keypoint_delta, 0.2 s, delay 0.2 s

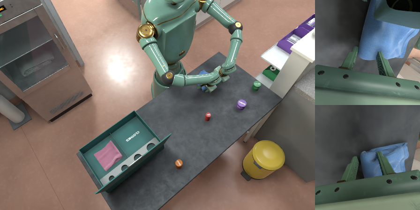R 235 1371 931, -16 94 30, -60 -33 72, 47. L 320 1371 996, -26 94 22, -58 -34 74, 46. Base. Camera 1398, -6 86 50, 100 8 0

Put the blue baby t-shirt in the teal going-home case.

R500501501500499499500500499 L501500500 B500500500
